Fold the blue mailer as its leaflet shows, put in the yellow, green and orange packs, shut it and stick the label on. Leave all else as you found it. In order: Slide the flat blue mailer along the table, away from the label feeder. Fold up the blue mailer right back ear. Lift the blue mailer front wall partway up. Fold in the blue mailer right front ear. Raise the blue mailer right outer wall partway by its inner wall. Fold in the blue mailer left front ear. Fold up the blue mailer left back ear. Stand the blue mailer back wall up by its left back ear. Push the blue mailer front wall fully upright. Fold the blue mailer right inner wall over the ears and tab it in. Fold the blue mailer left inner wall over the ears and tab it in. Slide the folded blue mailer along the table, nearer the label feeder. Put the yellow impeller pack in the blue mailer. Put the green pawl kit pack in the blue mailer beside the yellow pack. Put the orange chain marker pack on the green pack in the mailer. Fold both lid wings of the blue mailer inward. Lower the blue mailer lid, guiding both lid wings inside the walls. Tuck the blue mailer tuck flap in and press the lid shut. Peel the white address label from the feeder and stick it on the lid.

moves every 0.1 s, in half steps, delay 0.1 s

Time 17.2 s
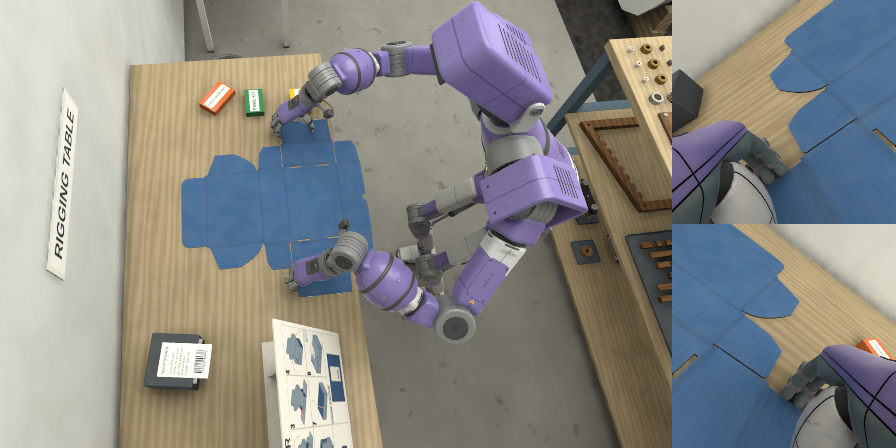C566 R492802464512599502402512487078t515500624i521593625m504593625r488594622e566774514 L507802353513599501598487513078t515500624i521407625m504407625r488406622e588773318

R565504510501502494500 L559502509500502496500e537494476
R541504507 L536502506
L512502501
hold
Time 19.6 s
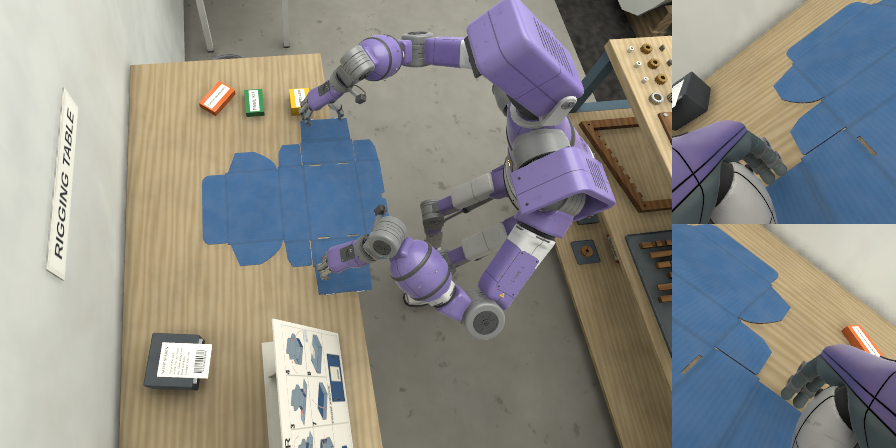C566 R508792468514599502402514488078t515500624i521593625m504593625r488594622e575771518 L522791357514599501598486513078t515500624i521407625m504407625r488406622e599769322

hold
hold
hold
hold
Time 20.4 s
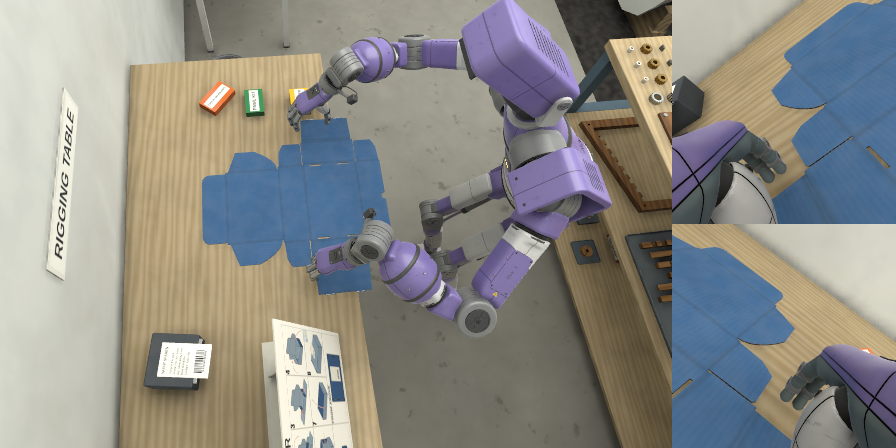C566 R497793463501600493404499472064t515507624i521586625m504587625r488588622e575773517 L516793359514599501599486506089t515506624i521401625m504401626r488401622e594769324

R471494488473458537500t500503500i500498500m500499500r500493500 L507506592501532506500
R473494491471458537500t501513499i500493499m500497499r500495500 L512508602501536506500
R469496490471456539500t500502500i500498500m500497500 L513510608501538506500
R469496492473458537500t500499500i500499500m500498500 L511510606501538506500
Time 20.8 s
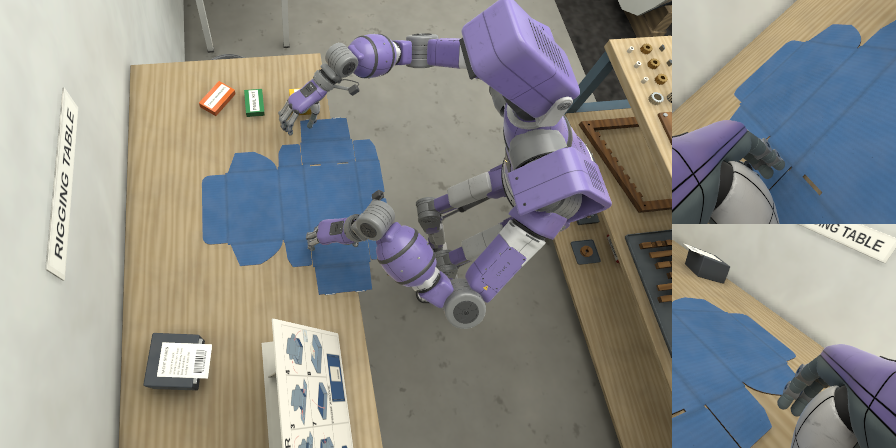C566 R489791460479592467426463444046t516517624i521577625m504580625r488579622e581774520 L519795383509600498597491476094t515508624i521399625m504399625r488398622e590773331

R469496492474460535500t500510499i500494500m500495500 L512508602501536506500
R467496492473460537500t499500500i500500501m500498500 L512510596501534506500
R467498490473460537500 L511516572500526514500
R471506488476462535500i500503500 L511524546499516524500
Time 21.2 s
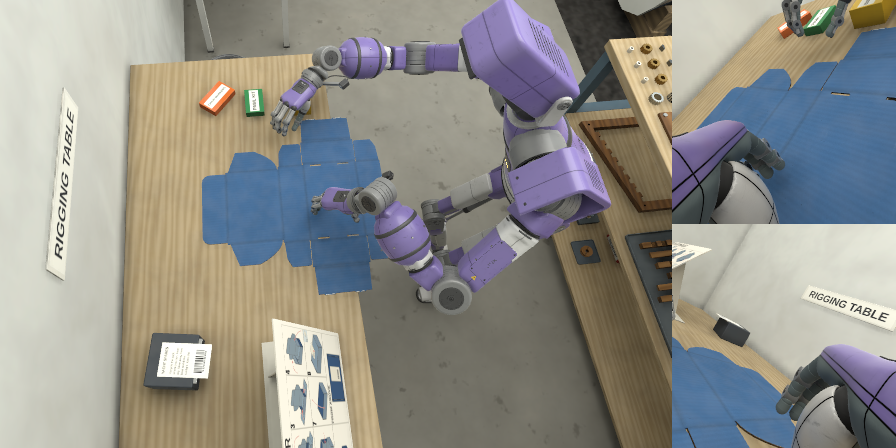C566 R482790457470576442458435437044t515518624i521577626m504577625r488578622e577778512 L521798401499600497589499455094t515508624i521399625m504399625r488398622e587777339

R483528488483474526500t500497500 L511532522500508532500
R497548488490488515500 L509532505500504534500
R504538480495494505500 L508520501499502522500
R505514472 Lt500499500
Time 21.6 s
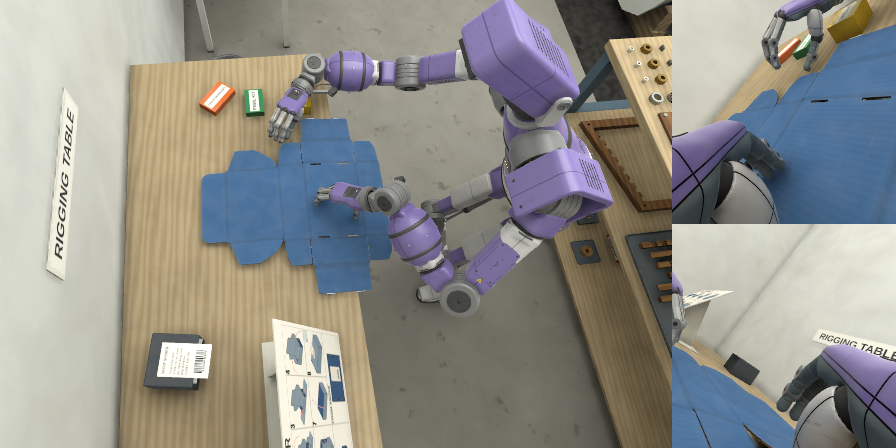C566 R481797453469568433471427439046t515516624i521577625m504577625r488578622e573781502 L522802403480598496586516452094t515508624i521399625m504399625r488398622e596782337

R506504468
R508502469 L498508498500498498500
R506498481 L496512498502498486500
R503492490 L492516497501500474500t501498501
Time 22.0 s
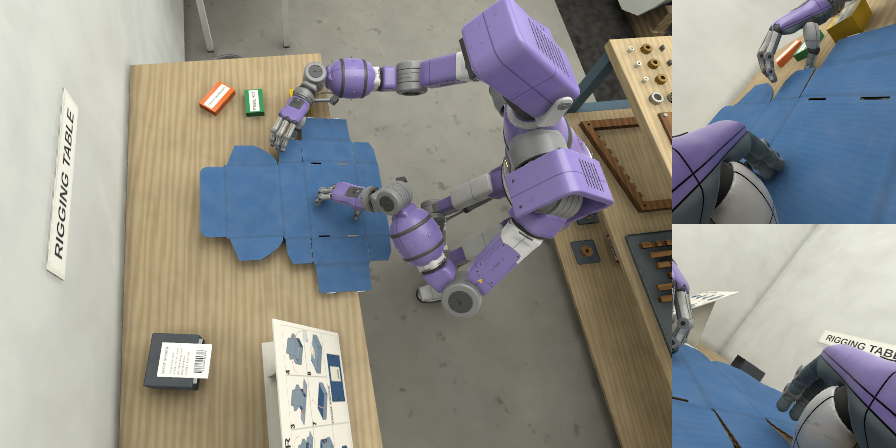C566 R483797448469568434471427438047t514515624i521577625m504577625r488578622e574782501 L521803403486599497587510453095t514509624i521399625m504399625r488398622e595782338

R501490494 L490520497502500468500t502498501
R501486492t501501500 L492520497502498468500
R505470478504500498500 L496518498501500478500t502497501
R507456461506500497500t501502500
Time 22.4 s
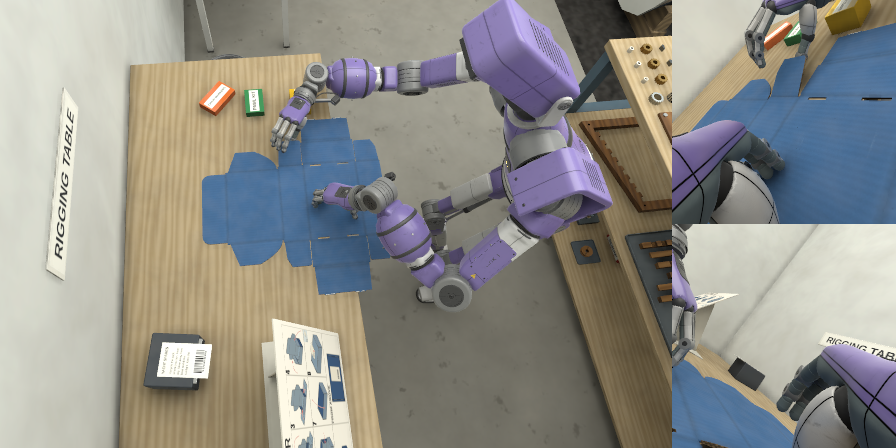C566 R484792444470570435470429437048t514515624i521577625m504577625r488578622e574782502 L520803404501600498588498452092t516507625i521399625m504400624r488398622e588779340

R505460444509500495500 Lt500501500
R502472436513500494500t502502500 Lm500498502
R501492430519500492500
R497510429524500489500t502503500 Lm500497503
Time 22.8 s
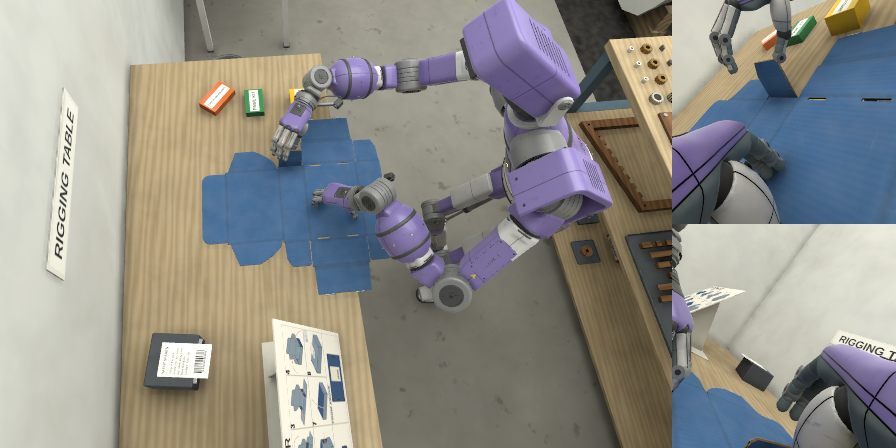C566 R485788432473577443467437430047t515515624i521577625m504577625r488578622e571780501 L520803403500600499588499452093t515508624i521399625m504400624r488398622e589779340

R496528435526500487500
R497542443528500487500
R498554453528500487500 Lm500496502
R498550468524500489500t501501501 Lm500496502
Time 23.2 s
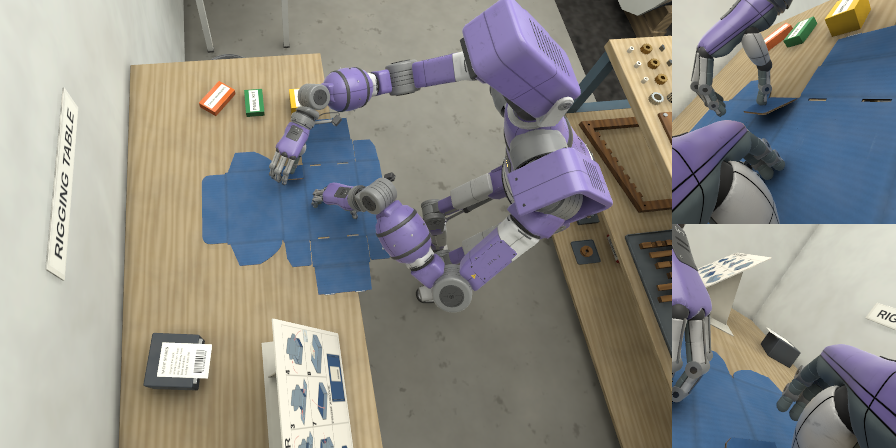C566 R485798419482591462462458418045t516518624i521577625m504577625r488578622e564776494 L520803403500600499588500452093t515508624i521399625m504400625r488398622e589779340

R497500506500500500500 Lm500496502
R499456540479500509500 Lm500496502
R494440570470500513500
R492448582474500511500t499499500 Lm500495502
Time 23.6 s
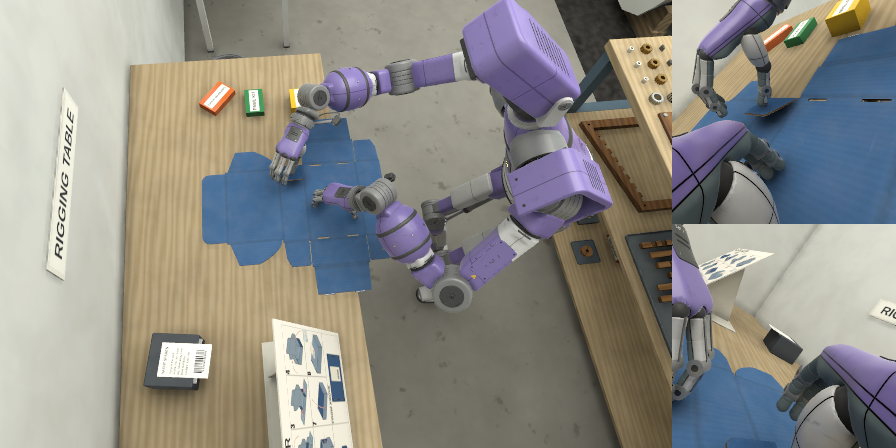C566 R485788429477584450464445424045t516518625i521577625m504577625r488578622e567777499 L520803403500600499588500452093t515508624i521399625m504400626r488398622e589779340

R493472554485500506500t499498499
R496490520
R496500502 Lm500494501
R496502500500500500500
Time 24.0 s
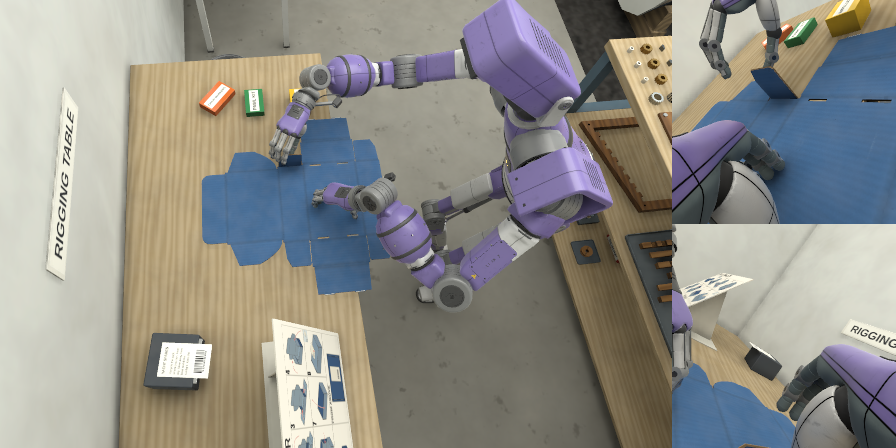C566 R484786433475581447466441427047t515516624i521577625m504577625r488578622e569777502 L520803403500600499588500452093t515508624i521399625m504400626r488398622e589779340

Lm500494500
hold
R505500507500504500500t500503500i500498500m500498500r500497500 L500518498m500493500
R540488537498514502500t500508500i500496500 L498494496497504490500e482484498
R579480562496522502500t500503500i500498500 L497474492497512490500
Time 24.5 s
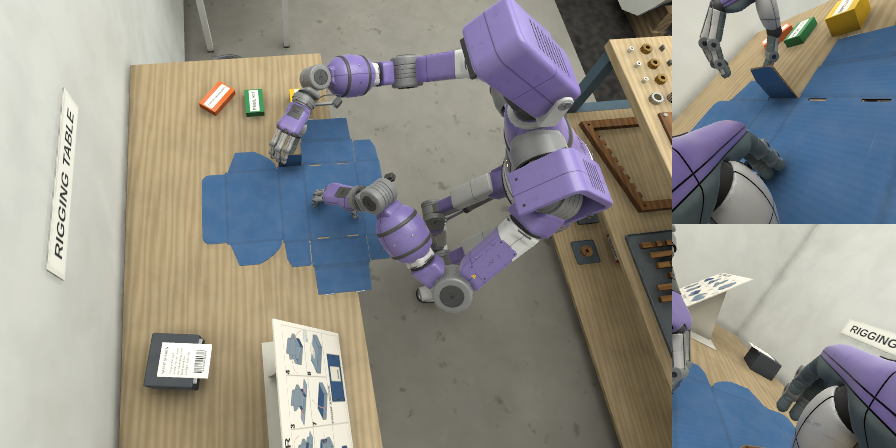C566 R488785437472581448462441429043t515518624i521576625m504576625r488576622e574779507 L520802403502600499587498451095t515508624i521399625m504396626r488398622e588778339

R604480559494522503500t500508499i500495500m500497500 L492470485499524494500m500499500
R614488540493516505500t500498500i500501500m500499500 L491482477500536498500m500504499
R623504517491508505500i500501500 L489494471502544500500m500505499
R623516499492502503500m500501500 L489500471504544500500
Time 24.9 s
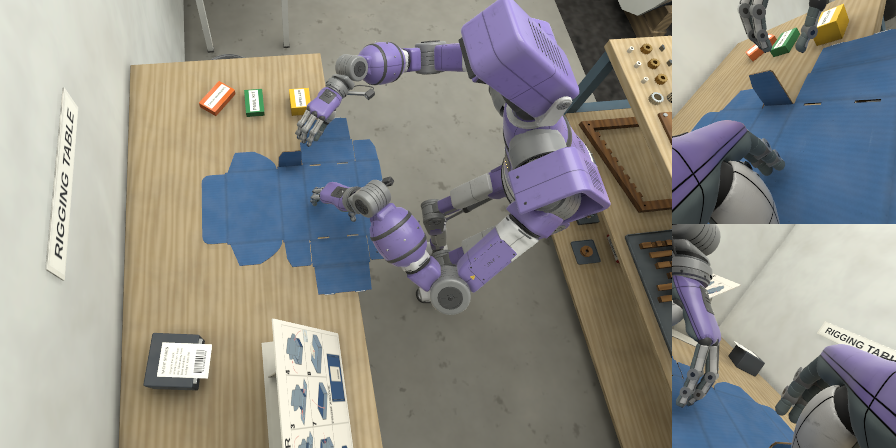C566 R512782446463577448456436437038t515521624i521574625m504574625r488576622e599781524 L519798399503600498572497431095t515508624i521399625m504397625r488398622e586773335

R620520490492500503500 L491502473504542502500
R624520489491500505500 L489502471504544502500
R624520491493500505500 L491504473502544502500
R616524490493498505500 L491510475502542502500
